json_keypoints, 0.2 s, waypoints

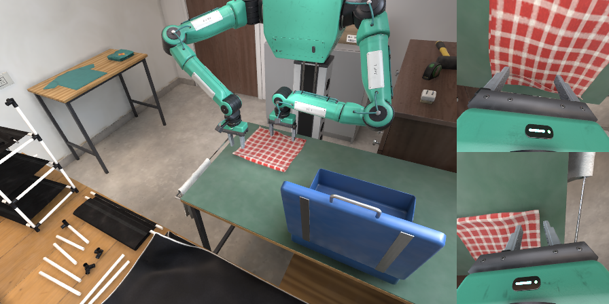R 487 -139 802, 1 5 -100, 2 -100 -5, 45. L 330 16 788, 0 1 -100, 0 -100 -1, 98. Base. Camera 1303 418 1610, -61 -46 -65, -52 85 -11
{"right": {"points": [485.9, -145.7, 922.1, 486.6, -106.5, 804.0, 487.7, -171.9, 800.5]}, "left": {"points": [330.3, 14.1, 907.5, 330.1, -43.4, 786.8, 330.0, 74.6, 788.2]}, "base": [0.0, 0.0, 0.000]}

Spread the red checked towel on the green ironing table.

{"right": {"points": [485.8, -146.4, 922.0, 486.6, -107.2, 804.0, 487.6, -172.5, 800.4]}, "left": {"points": [328.4, 20.4, 895.8, 328.1, -37.0, 775.0, 328.1, 81.0, 776.6]}, "base": [0.2, 0.4, 0.001]}
